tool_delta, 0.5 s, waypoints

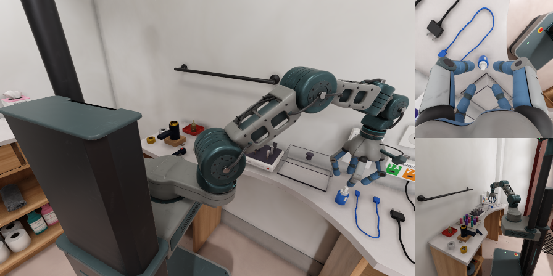R 510 426 528, -1 100 1, -84 -1 55, 60, tips 0 -40 157, 39 0 158, 0 39 158, -39 0 158. Base. Camera 1351, 1 47 88, 100 -1 0

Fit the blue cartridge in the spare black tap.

R500494511501500500501t500500500i500500500m500500500r500500500 B500500500
